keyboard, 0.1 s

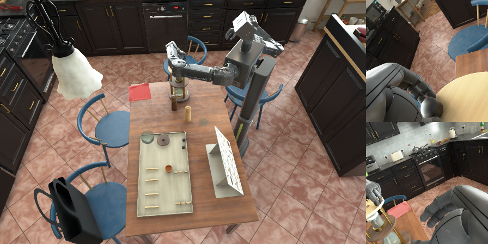R 378 1068 1620, -53 50 -68, -79 0 62, 27, tips 13 20 105, 18 59 106, 3 59 106, -11 60 102, -23 61 92. L -12 1170 1450, -1 100 -1, -72 -1 -69, 21, tips 11 -22 104, 20 -57 106, 5 -55 105, -8 -36 48, -18 -35 43. Base. Camera 1516, 0 81 58, 100 0 0

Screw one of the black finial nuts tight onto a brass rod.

L> q10 z5 thumb 1 2 0 index -1 -1 0 middle 0 -3 0
